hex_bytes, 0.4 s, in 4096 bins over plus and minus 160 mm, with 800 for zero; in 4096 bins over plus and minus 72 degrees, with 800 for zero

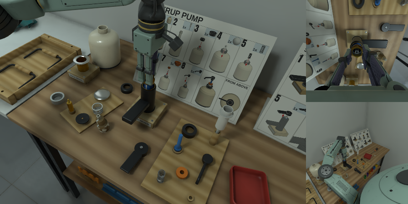R 10 412 496, 1 100 0, -50 0 -86, 29. Camera 589, 4 73 68, 100 -5 0

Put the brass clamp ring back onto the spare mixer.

800801874800800800FF0
